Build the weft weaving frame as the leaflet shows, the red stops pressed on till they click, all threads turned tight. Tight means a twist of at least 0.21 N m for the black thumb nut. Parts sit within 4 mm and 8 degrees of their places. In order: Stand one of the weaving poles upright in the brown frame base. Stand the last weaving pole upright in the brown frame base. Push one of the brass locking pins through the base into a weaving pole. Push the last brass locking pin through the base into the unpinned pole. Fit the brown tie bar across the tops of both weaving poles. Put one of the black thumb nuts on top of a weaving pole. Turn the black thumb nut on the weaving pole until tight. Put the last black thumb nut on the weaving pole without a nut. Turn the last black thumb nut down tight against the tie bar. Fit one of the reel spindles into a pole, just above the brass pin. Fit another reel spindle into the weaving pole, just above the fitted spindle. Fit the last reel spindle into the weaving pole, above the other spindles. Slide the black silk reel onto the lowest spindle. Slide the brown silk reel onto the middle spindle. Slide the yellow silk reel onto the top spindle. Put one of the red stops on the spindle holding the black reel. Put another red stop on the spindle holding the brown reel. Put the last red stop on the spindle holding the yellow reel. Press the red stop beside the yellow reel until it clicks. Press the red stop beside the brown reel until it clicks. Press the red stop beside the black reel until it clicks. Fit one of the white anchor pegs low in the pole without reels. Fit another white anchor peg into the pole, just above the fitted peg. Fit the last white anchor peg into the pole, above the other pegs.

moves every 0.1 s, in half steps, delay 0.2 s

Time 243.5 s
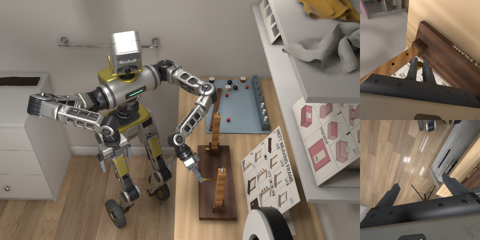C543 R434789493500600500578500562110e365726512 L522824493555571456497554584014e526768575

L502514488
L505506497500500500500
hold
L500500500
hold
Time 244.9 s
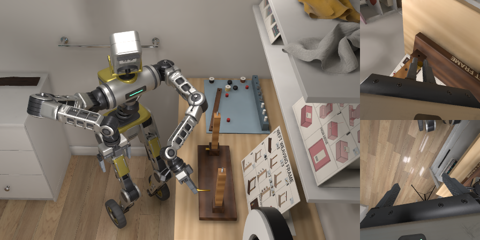C543 R434789493500600500578500562110e365726512 L519832487557571459500550587015e520772570

L500544476500502500500
L504544476
L506540479
L505530483500500502500
L504520489
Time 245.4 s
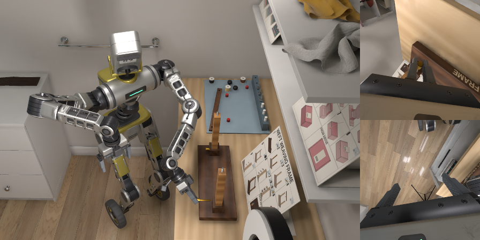C543 R434789493500600500578500562110e365726512 L520844481557571459501550587015e513780567

L503510492
L503504496
hold
L502500500
hold
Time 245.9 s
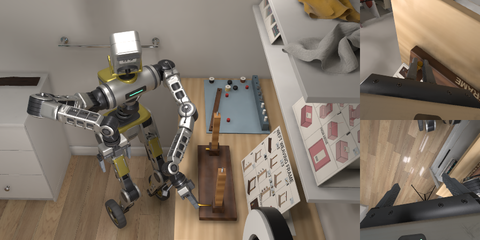C543 R434789493500600500578500562110e365726512 L521847479556572459500550587015e510783567

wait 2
L502498500
L504498501
L506500501
L506500499
L506500499
L510500500
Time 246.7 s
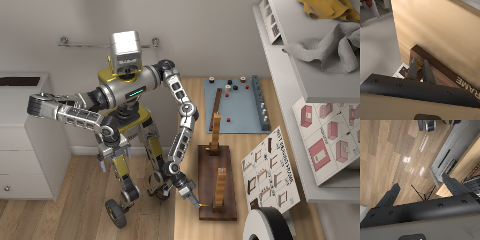C543 R434789493500600500578500562110e365726512 L522847479556572459500550587015e511783567

L516500501
L500500500
hold
hold
hold
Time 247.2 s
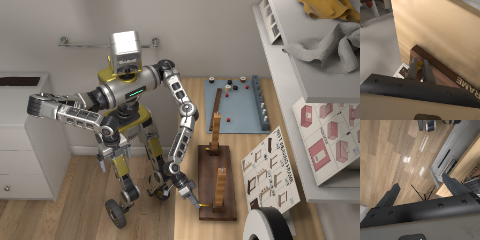C543 R434789493500600500578500562110e365726512 L522847479556572459500550587015e511783567

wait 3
L498498502
L496498501
L496498501
L496498499
L498498500
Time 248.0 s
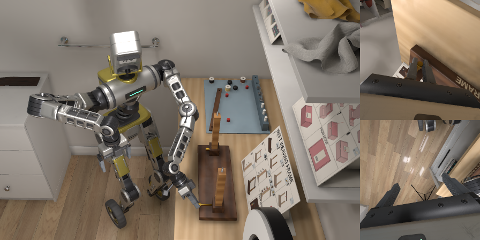C543 R434789493500600500578500562110e365726512 L521847479556572459500550587015e511782567

hold
hold
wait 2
L502498500
L504498501
L506500501
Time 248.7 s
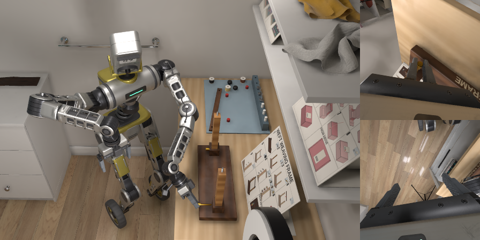C543 R434789493500600500578500562110e365726512 L521846479556572459500550587015e511782567

L506500499
L506500499
L508500499
L510500500
L510500502
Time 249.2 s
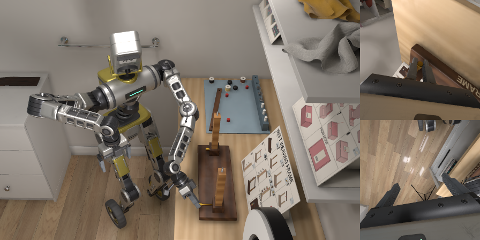C543 R434789493500600500578500562110e365726512 L523846479556572459500550587015e511782567

L510500502
L512500500
L512500500
L510500500
L510500500
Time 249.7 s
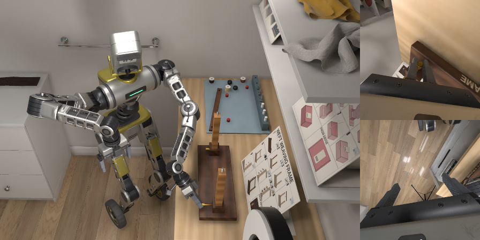C543 R434789493500600500578500562110e365726512 L526846479556572459501550587015e513782568

L510500500
L508500501
L508498501
L510498500
L512500500
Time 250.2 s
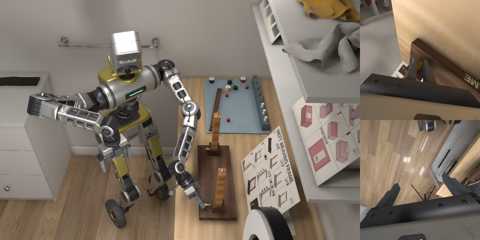C543 R434789493500600500578500562110e365726512 L528846479556572459501550587015e514782568

L510500500
L510500500
L510500500
L510500500
L510500500
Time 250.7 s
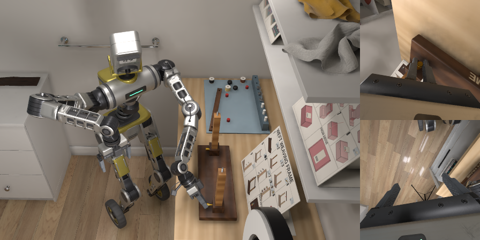C543 R434789493500600500578500562110e365726512 L532846479556572459500550587015e514782568

L510498500
L510498502
L510500500
L510500500
L508500501
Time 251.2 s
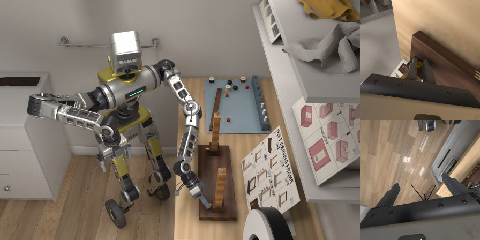C543 R434789493500600500578500562110e365726512 L534846479556572459500550587015e515782569

hold
hold
L500500500
hold
hold
hold
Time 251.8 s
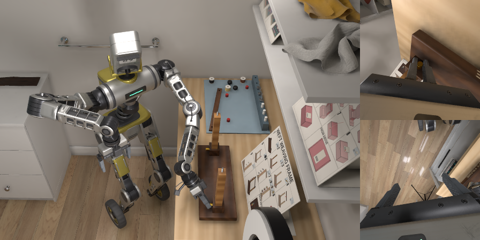C543 R434789493500600500578500562110e365726512 L534846479556572459500550587015e515783569

hold
hold
L502498500500500500517
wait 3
L496504501
L489502504
L475498506
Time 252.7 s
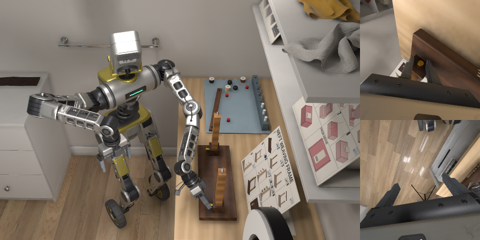C543 R434789493500600500578500562110e365726512 L535846479556571459500550587031e515782569

L458494507
L453486516502500502500
L456478533504498503500
L464472553505496505500
L475466573509496508500
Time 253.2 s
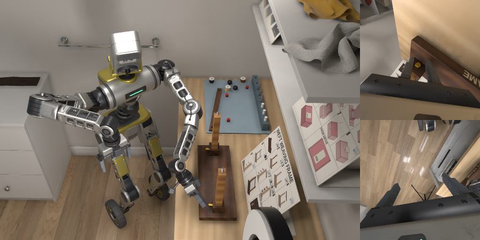C543 R434789493500600500578500562110e365726512 L526843482556572459500549587032e517779569

L486462589510494510500
L491458598512492512500
L492458602512492512500
L494458605512492510500
L494460605514492511500
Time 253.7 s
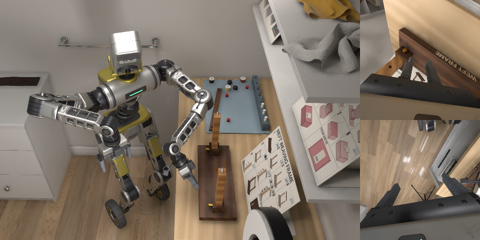C543 R434789493500600500578500562110e365726512 L520833505551580468492542591032e533768580

L496462605514490513500
L498470605514486515500
L502480606515482517500
L506490607517478517500
L510498607519474520500
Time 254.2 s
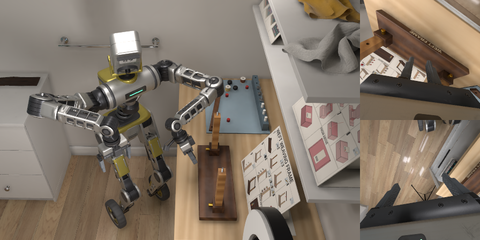C543 R434789493500600500578500562110e365726512 L518824534543588482479530593032e545762596

L512502606519472522500
L512504608519472522500
L510502607519472522500
L510502607519472522500
L508502605521472522500
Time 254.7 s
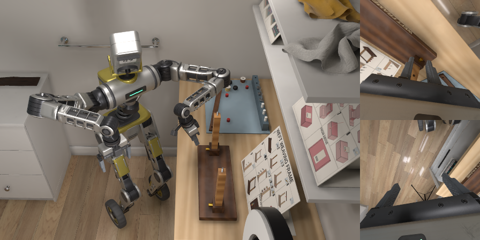C543 R434789493500600500578500562110e365726512 L520823563527596505453509588032e553763616

L508502605521472522500e508504591
L512502606517474519500
L516502604511474516500
L523506601506472511500
L534510597499472506500
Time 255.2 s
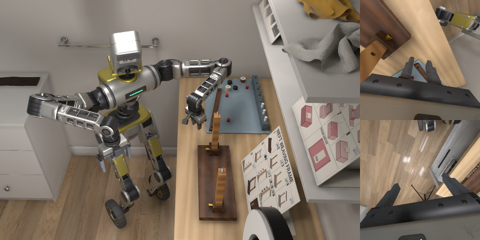C543 R434789493500600500578500562110e365726512 L522823589507597523435487574032e555765638

L542514595494474501500
L547514593490474496500
L549514592489472494500
L549516592489472494500e397516616
L551516592489474496500e391518599
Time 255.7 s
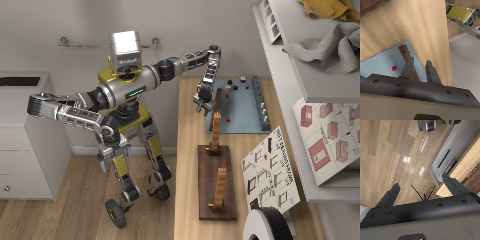C543 R434789493500600500578500562110e365726512 L533827619496598519417486554032e537770683

L551516592487474496500e391516576
L551516592489474494500e398510561
L549518590489474494500e409510545
L545522581489476494500e428508528
L535526565493482495500e450504518
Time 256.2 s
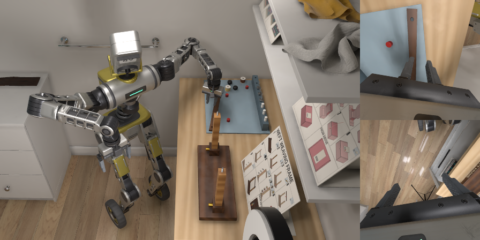C543 R434789493500600500578500562110e365726512 L546831644497600506405495532032e508774703

L525526543494488497500e472504509
L512522522498492500500e487508504
L505514509e496506501
L502508502500500498500e500496500
Le500496500
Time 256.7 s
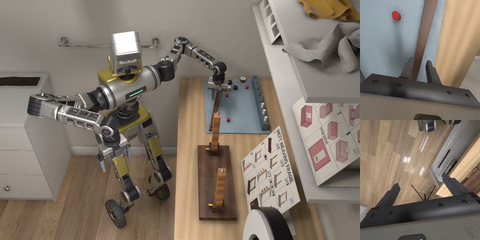C543 R434789493500600500578500562110e365725512 L553837657499600500402499519032e500775705

hold
hold
L500500500
hold
hold
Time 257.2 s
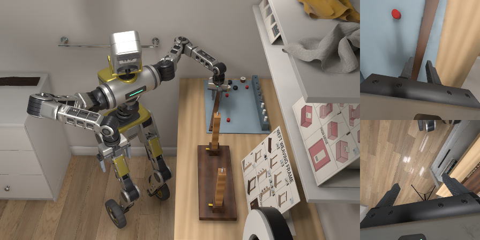C543 R434789493500600500578500562110e365726512 L553838657500600500402500519032e500775706

L500506500500500500521
L500512500
L500524498
L500536498
L500544500e507508497
L500548500e509512495
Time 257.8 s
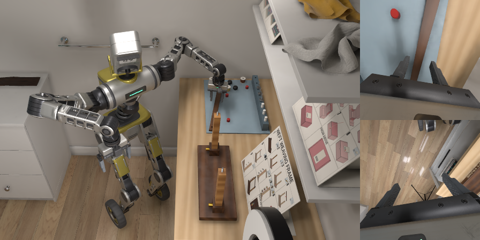C543 R434789493500600500578500562110e365726512 L553841657500600500402500519053e501775705

L500546498e511508496
L500540498498498500500e509508495
L500528498
L500516500500500500500
hold
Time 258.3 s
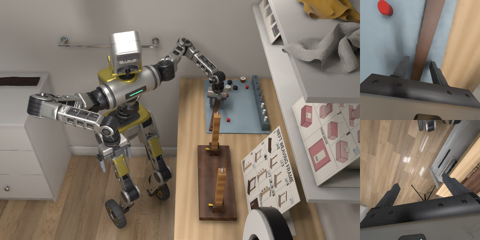C543 R434789493500600500578500562110e365725512 L553854657500600499402500519053e504777704

hold
hold
L500500500500500500460
L500500500500500500460
L500500500500500500460
L500500500500500500471
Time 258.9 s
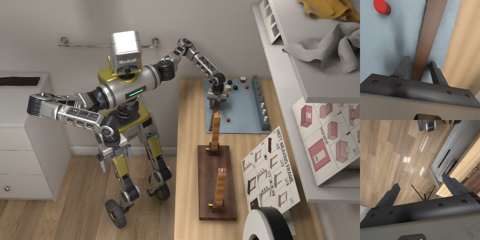C543 R434789493500600500578500562110e365726512 L553855657500600500402500519053e504777704

hold
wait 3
L500492500
L500480500
L500462500
L500446500
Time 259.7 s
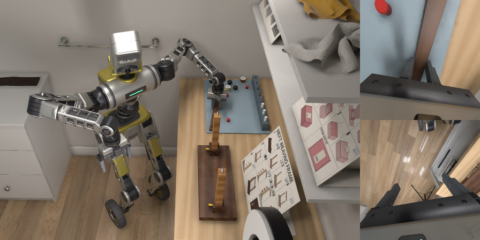C543 R434789493500600500578500562110e365726512 L553854657500600500402500519029e504777704

L501436492500500502500e496498501
L505434481497498504500e507506497
L515440458495494507500
L523448437492492511500
L528458420488490512500
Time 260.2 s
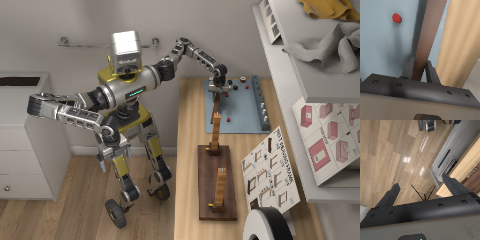C543 R434789493500600500578500562110e365726512 L555837652497600497401498517029e505776704

L533462406486488512500
L536464401487488514500e584494450
L534466400487488514500e579492445
L532464400486488512500e569488443
L529460402488490510500e563484440
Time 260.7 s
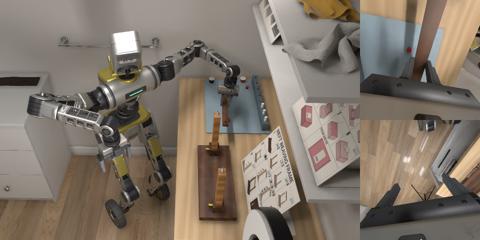C543 R434789493500600500578500562110e365726512 L564826627485598485401486507029e527774692

L521456402490494508500
L515452403493496505500
L508448406
L504446405498500500500
L502446405498502500500
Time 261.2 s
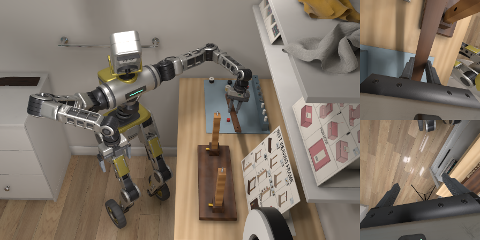C543 R434789493500600500578500562110e365725512 L570815603480595477402480502029e541769678

L502446405
L502446407
L500446407498500498500
L494448408
L485448412503502496500e507460416
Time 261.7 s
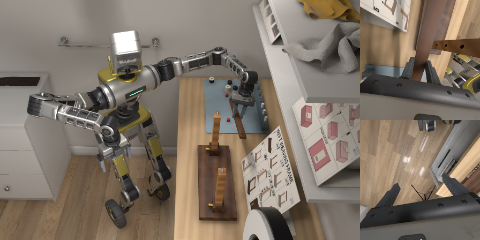C543 R434789493500600500578500562110e365725512 L571800576480595476402480503029e552762656

L472450416507500493500
L460452418510500490500
L453454421512500490500
L451452422512500490500
L449452422512500488500
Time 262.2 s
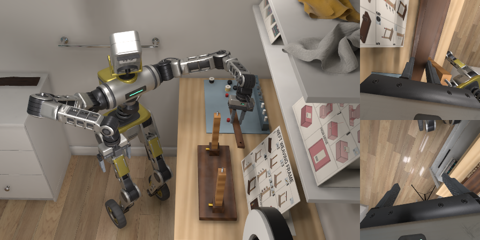C543 R434789493500600500578500562110e365726512 L564786552485597482401486503029e553751632

L449452422512498488500
L451456422512498490500
L454462427512500490500
L462474441510500492500
L469486454507500493500
